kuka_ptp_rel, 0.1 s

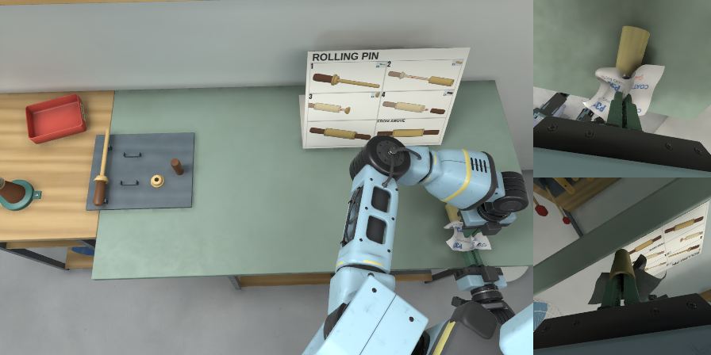R joints 18 6 -44 96 4 -16 18, 440 91 41, 71 68 -18, -63 73 27, 7. L joints 92 29 -97 90 90 -74 -77, 459 107 70, -13 -14 -98, 69 -73 1, 3. Torso joints 490. Base. Camera -76 362 1097, 29 23 -93, 63 -78 0

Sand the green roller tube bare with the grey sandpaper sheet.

R: PTP_REL {A1 0.15, A2 0.20, A3 -0.33, A4 -0.33, A5 -0.41, A6 0.78, A7 -0.47}
R: GRIP(22.0)
L: PTP_REL {A1 -0.50, A2 0.00, A3 0.50, A4 -3.92, A5 0.62, A6 -0.31, A7 -4.01}
L: GRIP(6.2)
